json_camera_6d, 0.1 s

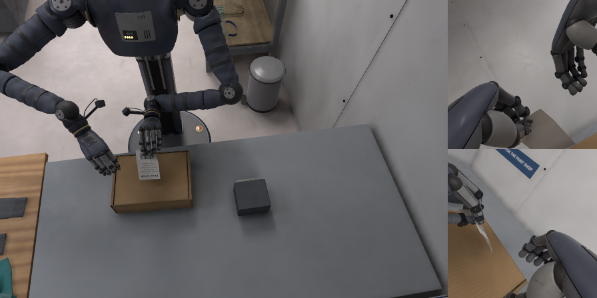R -391 49 1128, 23 68 69, 62 45 -65, 57, tips 14 11 124, 21 82 125, 4 83 125, -13 83 121, -27 86 109. L -273 11 1146, 7 99 -8, -5 8 100, 0, tips 15 -43 124, 24 -51 125, 3 -53 126, -11 -44 119, -27 -50 110. Base. Camera 1196, 3 -49 -87
{"right": {"position": [-0.391, 0.049, 1.128], "rotation": [0.752, -0.578, 0.317, 0.618, 0.449, -0.646], "gripper": 0.057, "thumb": [0.014, 0.011, 0.124], "index": [0.021, 0.082, 0.125], "middle": [0.004, 0.083, 0.125], "ring": [-0.013, 0.083, 0.121], "little": [-0.027, 0.086, 0.109]}, "left": {"position": [-0.273, 0.011, 1.146], "rotation": [-0.996, 0.069, -0.054, -0.048, 0.083, 0.995], "gripper": 0.000, "thumb": [0.015, -0.043, 0.124], "index": [0.024, -0.051, 0.125], "middle": [0.003, -0.053, 0.126], "ring": [-0.011, -0.044, 0.119], "little": [-0.027, -0.050, 0.110]}, "base": [0.000, 0.000, 0.000]}

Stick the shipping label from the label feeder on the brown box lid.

{"right": {"position": [-0.391, 0.049, 1.128], "rotation": [0.752, -0.578, 0.317, 0.618, 0.449, -0.645], "gripper": 0.057, "thumb": [0.015, 0.010, 0.124], "index": [0.021, 0.082, 0.125], "middle": [0.004, 0.083, 0.125], "ring": [-0.013, 0.083, 0.121], "little": [-0.027, 0.086, 0.109]}, "left": {"position": [-0.272, 0.022, 1.146], "rotation": [-0.998, 0.062, -0.031, -0.026, 0.075, 0.997], "gripper": 0.000, "thumb": [0.016, -0.068, 0.111], "index": [0.019, -0.037, 0.118], "middle": [0.005, -0.041, 0.120], "ring": [-0.011, -0.045, 0.119], "little": [-0.027, -0.050, 0.110]}, "base": [0.000, 0.000, 0.000]}
